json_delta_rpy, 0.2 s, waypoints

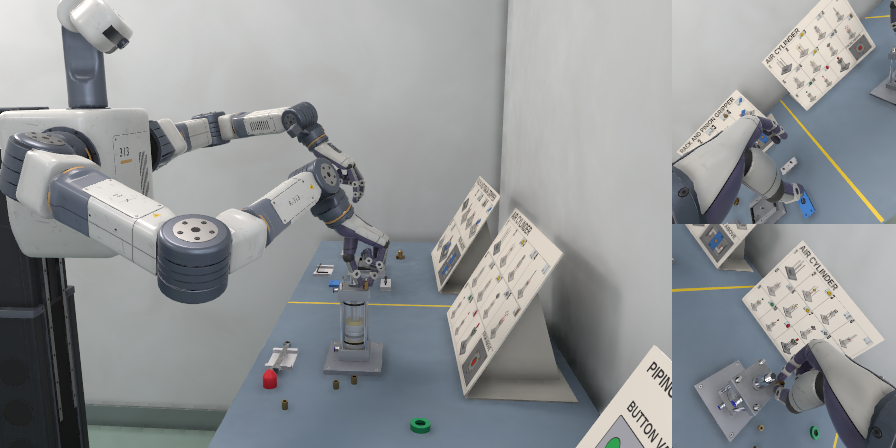R 582 -24 174, -1 -1 -100, 93 38 -1, 0, tips 15 36 123, 17 56 125, 7 43 67, -9 40 59, -21 40 53. L 499 371 273, 0 0 -100, -98 17 0, 72, tips 15 -4 124, 23 -90 126, 6 -90 125, -10 -40 66, -21 -39 59. Base. Camera 629 -1146 517, -9 98 -20, 100 9 -1

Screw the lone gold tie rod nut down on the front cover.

{"right": {"position": {"x": 0.2, "y": -0.7, "z": -0.2}, "rotation": {"roll": -0.2, "pitch": -0.7, "yaw": -39.9}, "thumb": {"thumb_x": 1.6, "thumb_y": 8.8, "thumb_z": -3.1}, "index": {"index_x": 1.2, "index_y": -9.4, "index_z": -3.3}, "middle": {"middle_x": 0.0, "middle_y": 0.0, "middle_z": -3.0}, "ring": {"ring_x": -0.1, "ring_y": 0.8, "ring_z": -1.3}, "little": {"little_x": 0.0, "little_y": 1.0, "little_z": -2.0}}, "left": {"position": {"x": 0.1, "y": -0.3, "z": -0.2}, "thumb": {"thumb_x": 0.1, "thumb_y": 0.6, "thumb_z": 0.0}, "index": {"index_x": 0.9, "index_y": -0.6, "index_z": 0.0}, "middle": {"middle_x": -0.1, "middle_y": -0.7, "middle_z": 0.0}, "ring": {"ring_x": 0.0, "ring_y": 0.0, "ring_z": 0.2}, "little": {"little_x": 0.1, "little_y": -0.4, "little_z": -0.8}}, "base": {"forward": 0.0, "left": 0.2, "turn_left": 0.0}}
